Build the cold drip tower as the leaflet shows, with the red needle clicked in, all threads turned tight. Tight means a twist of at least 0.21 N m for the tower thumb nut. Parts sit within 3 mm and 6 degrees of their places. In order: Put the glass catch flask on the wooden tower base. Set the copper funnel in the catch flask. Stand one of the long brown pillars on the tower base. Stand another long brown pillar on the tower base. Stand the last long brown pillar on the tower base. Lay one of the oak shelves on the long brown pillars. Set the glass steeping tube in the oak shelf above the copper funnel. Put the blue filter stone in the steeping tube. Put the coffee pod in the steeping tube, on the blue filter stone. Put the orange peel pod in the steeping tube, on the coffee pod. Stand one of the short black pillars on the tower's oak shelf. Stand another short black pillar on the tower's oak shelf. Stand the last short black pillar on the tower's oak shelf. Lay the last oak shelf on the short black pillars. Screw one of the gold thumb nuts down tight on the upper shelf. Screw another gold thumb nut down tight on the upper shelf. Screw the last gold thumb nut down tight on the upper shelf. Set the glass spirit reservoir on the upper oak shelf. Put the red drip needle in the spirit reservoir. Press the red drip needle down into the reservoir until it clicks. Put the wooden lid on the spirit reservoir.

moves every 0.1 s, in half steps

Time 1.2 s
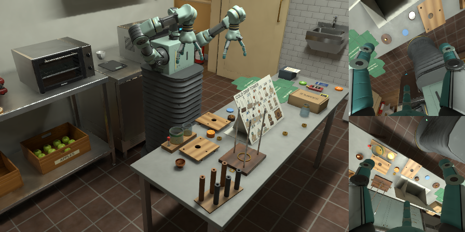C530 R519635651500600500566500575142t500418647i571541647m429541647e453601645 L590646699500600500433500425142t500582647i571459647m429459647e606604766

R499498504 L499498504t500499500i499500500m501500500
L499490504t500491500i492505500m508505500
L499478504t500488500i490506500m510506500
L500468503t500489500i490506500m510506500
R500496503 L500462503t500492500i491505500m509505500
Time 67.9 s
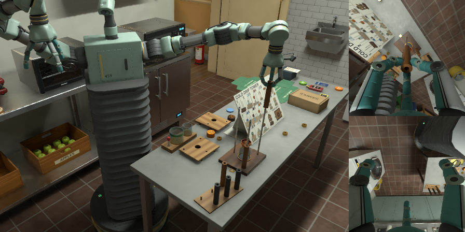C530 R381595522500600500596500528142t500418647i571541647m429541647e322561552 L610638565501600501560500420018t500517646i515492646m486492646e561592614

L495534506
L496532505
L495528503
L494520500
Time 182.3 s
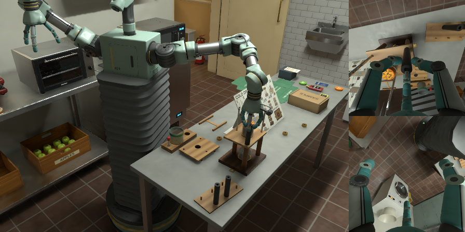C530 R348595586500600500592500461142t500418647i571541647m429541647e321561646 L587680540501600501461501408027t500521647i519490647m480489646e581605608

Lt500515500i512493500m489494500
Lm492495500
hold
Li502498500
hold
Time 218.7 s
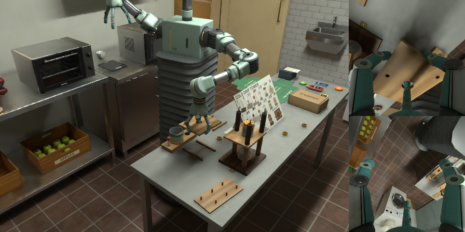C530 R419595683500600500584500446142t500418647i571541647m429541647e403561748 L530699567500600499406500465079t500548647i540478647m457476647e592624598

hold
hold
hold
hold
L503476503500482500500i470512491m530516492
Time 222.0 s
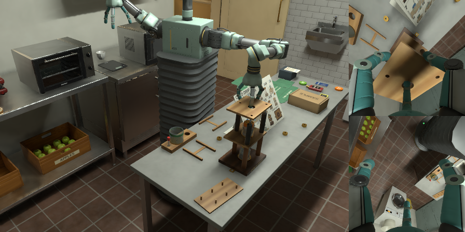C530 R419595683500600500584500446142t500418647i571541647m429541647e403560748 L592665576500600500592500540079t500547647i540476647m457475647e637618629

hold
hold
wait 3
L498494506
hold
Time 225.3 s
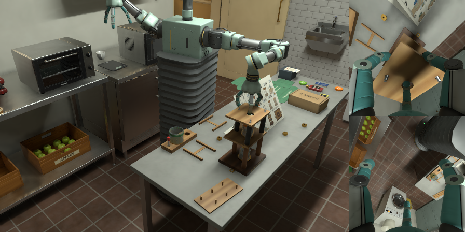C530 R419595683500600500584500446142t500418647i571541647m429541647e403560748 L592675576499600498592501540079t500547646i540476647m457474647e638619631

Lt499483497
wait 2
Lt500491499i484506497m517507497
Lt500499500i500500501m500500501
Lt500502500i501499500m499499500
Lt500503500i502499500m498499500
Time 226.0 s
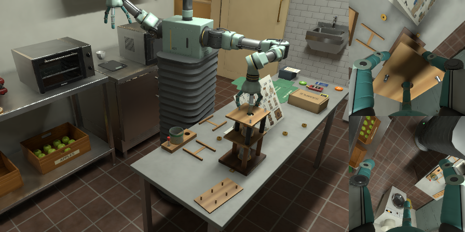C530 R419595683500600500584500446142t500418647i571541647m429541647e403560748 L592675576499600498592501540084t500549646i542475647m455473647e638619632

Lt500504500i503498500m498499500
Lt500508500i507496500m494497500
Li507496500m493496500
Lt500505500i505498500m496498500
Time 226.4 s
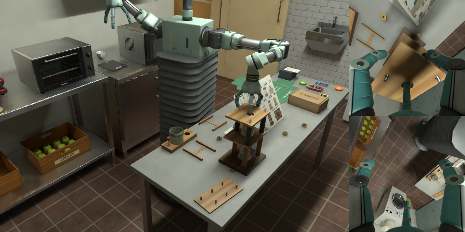C530 R419595683500600500584500446142t500418647i571541647m429541647e403560748 L592675576499600498592502540098t500556647i548471647m449470647e638619632

Lm500501499
hold
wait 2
L499484504
L499460504
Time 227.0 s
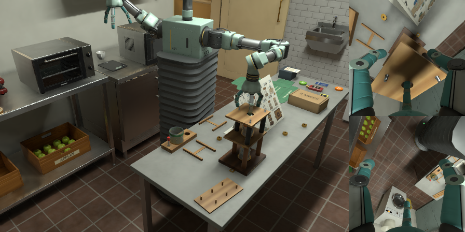C530 R419595683500600500584500446142t500418647i571541647m429541647e403560748 L592674576499600498592502540099t500557647i549471647m450471646e638619632

L499438504
L500426503
L499436504
L499458502
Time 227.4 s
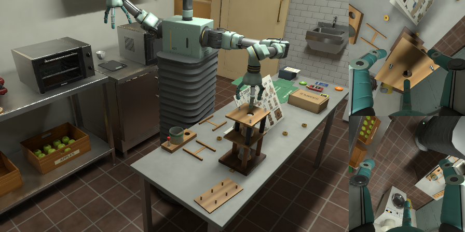C530 R419595683500600500584500446142t500418647i571541647m429541647e403560748 L592664576499600497592502540099t500557647i549471647m450471646e638618631

hold
L500492503501500498500
hold
hold
hold
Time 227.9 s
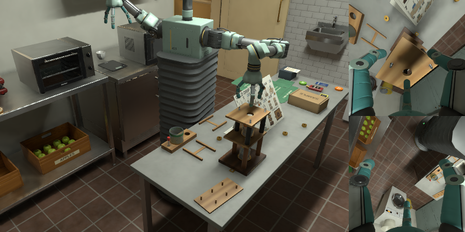C530 R419595683500600500584500446142t500418647i571541647m429541647e403560748 L593663576500600498592501540099t500557647i549471647m450471646e637617630

L518496516t500495500i497502499m504502500
L543496529500498500500t500487500i491506499m511506500
Re500500497 L576498546i490506500m511506500e542514562
L597498559i489506500m511506500
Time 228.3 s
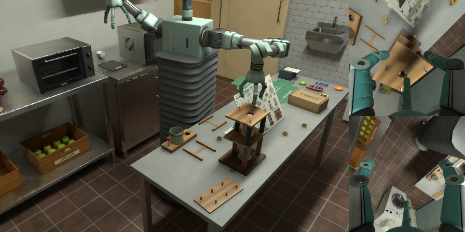C530 R419595683500600500584500446142t500418647i571541647m429541647e403560748 L598663580500600498591501541080t500547647i542476646m458476646e641618635

L610504568t500494500i494504500m506503500
L615514572500498500500t500494499i493504499m507504499
L612534569t500498500i498501500m502501500
L607552565t500498500i497502500m503502500e535524598
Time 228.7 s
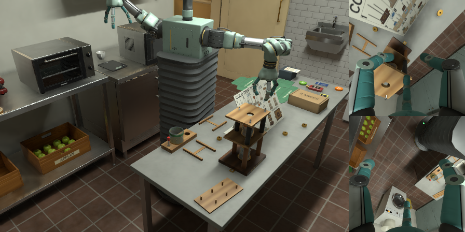C530 R419595684500600500584500446142t500418647i571541647m429541647e403560748 L617665591499600498591501541064t500540646i534480646m466480646e650621653

L601566563t500489498i487507497m513507497e529528598
L600574562501498498500t500497500i498501500m502501500e523530593
L598576560t500494499i493504499m507504499e517530588
L598578560t500503501i505497502m495497502
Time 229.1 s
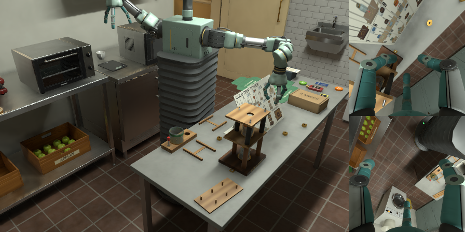C530 R419595683500600500584500446142t500418647i571541647m429541647e403560747 L634677601500600499591501542051t500535646i528484645m472483645e654626669

L598576560500498500500
L599578563
L599578563500498500500m498499500
L598578560e498534558
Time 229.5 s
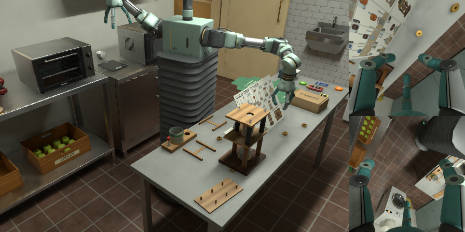C530 R419595683500600500584500446142t500418647i571541647m429541647e403560747 L651691611499600499590501543058t500537646i532481647m468481647e655630682

L598578560500498500500e495536549
L598578560e493538542
L598578560501498498500e493534533
L597576562501498498500e492534525
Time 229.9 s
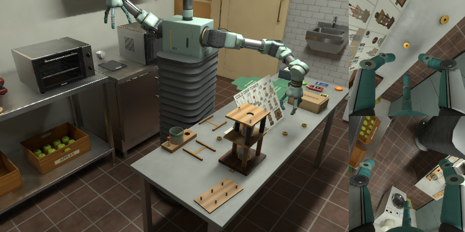C530 R419595683500600500584500446142t500418647i571541647m429541647e403560747 L668705620499600499590501544058t500537646i532481647m468481646e654636689

L597576562
L597576562
L598578560
L598578560500498500500
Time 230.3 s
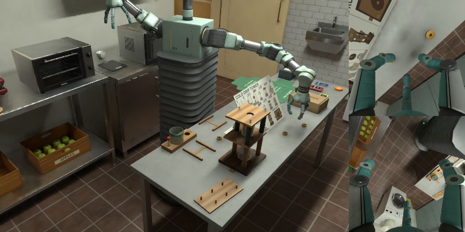C530 R419595683500600500584500446142t500418647i571541647m429541647e403560747 L684718630499600500590501544058t500537646i532481647m468481646e652642691

L597578559
L591576554
L569572543500498497500
L543564529
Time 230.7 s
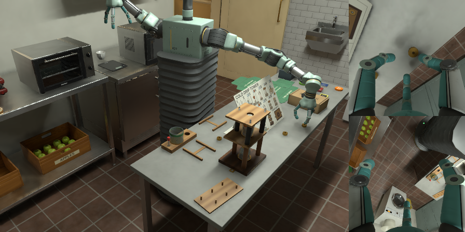C530 R419595683500600500584500446142t500418647i571541647m429541647e403560747 L699732639498600500589502545058t500537646i532481647m468481646e650649684

L523542517
L508522509
hold
hold
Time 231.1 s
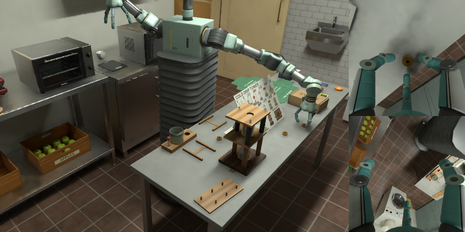C530 R419595683500600500584500446142t500418647i571541647m429541647e403560747 L702738641499600500589501545058t500537646i532481647m468481646e649653679

hold
hold
hold
hold
L502496501
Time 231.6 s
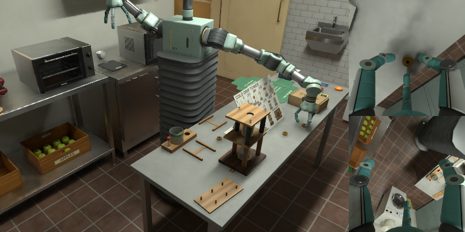C530 R419595683500600500584500446142t500418647i571541647m429541647e403560747 L702738641500600500589500546058t500537646i532481647m468481646e649653679

hold
hold
L499498502
hold
hold
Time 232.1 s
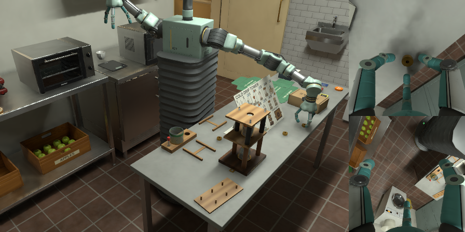C530 R419595683500600500584500446142t500418647i571541647m429541647e403560747 L702738641500600500589500546058t500537646i532481647m468481646e649653679

L502504501t500496500i495503500m504502500
L502512501
L502518501t500496500i495503500m504503500
L500520503t500496500i495503499m504503500
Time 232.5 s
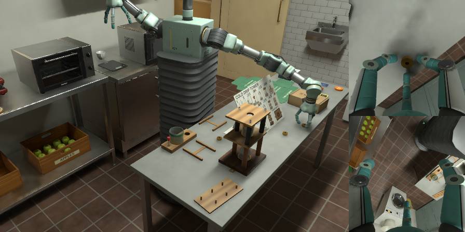C530 R419595683500600500584500446142t500418647i571541647m429541647e403560747 L702740641500600500589500546048t500533646i527484647m472484646e648654677

L500518503t500496500i495503500m504502500
L499514502t500496500i496503500m504502500
L499508502t500496500i496502500m504502500
Lt500496500i496503500m504502500
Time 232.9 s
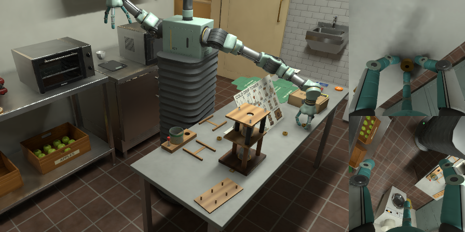C530 R419595683500600500584500446142t500418647i571541647m429541647e403560747 L702743641500600500589501546037t500527646i522487647m476486646e647656674

Lt500496500i496502500m504502500
Lt500496500i496502500m504502500
Lt500496500i496502500m504503500
Lt500496500i496502500m504503500
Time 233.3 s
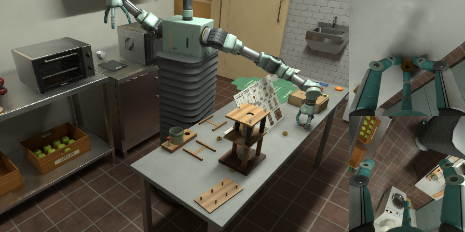C530 R419595683500600500584500446142t500418647i571541647m429541647e403560747 L702743641500600500589500546028t500523646i518489647m481489647e647656674

Lt500496500i496503500m504503500
Lt500496498i493504497m506503497
Lt500485493i480512488m520511489
L500496503t500475486i469518477m531518478
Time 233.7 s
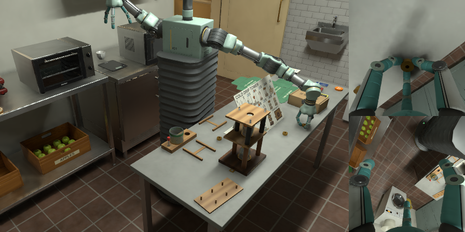C530 R419595683500600500584500446142t500418647i571541647m429541647e403560747 L702743641500600500589500546023t500521646i517491646m483490646e647656674

L500482503t500472484i466519473m533519474
L500464503t500473484m532519475
L499450502e514476536
L497448503m531519476e514476533
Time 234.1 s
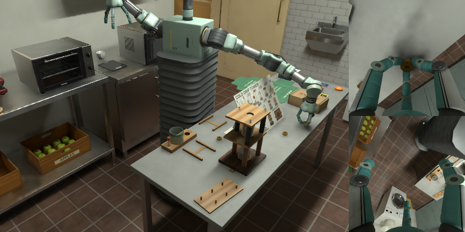C530 R419595683500600500584500446142t500418647i571541647m429541647e403560747 L702738640500600500589500546022t500520645i517491646m484490645e648653678

L499460504
hold
hold
hold
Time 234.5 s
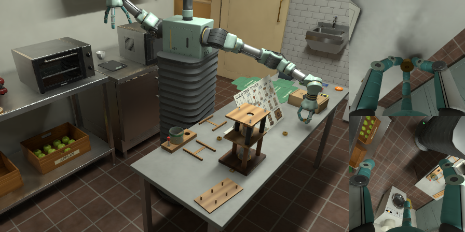C530 R419595683500600500584500446142t500418647i571541647m429541647e403560747 L702734641500600500589500546022t500520645i517491646m484490645e650651681

hold
L499496502
L491488495i466518474m530520476
L477476483500498500500
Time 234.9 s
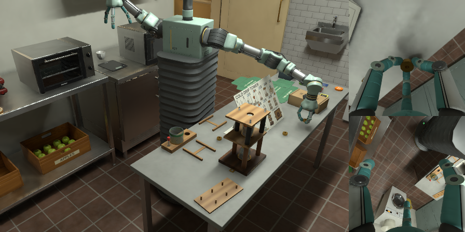C530 R419595683500600500584500446142t500418647i571541647m429541647e403560747 L701733640500600500589500546022t500520645i516491646m484490645e650651681

L458458466500496500500
L438440450500494500500
L421426438500494500500
L414418432500492500500e512462510
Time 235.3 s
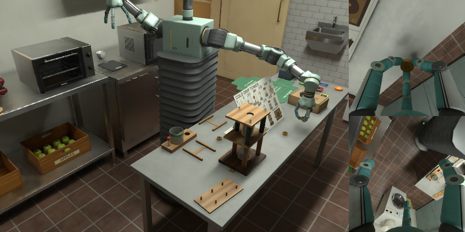C530 R419595683500600500584500446142t500418647i571541647m429541647e403560747 L691724631500600500587500548022t500520645i516491646m484490645e652646685

L411416429500492500500e511464496
L409416428500492500500e509468487
L409416428502492501500
L411416429500492503500
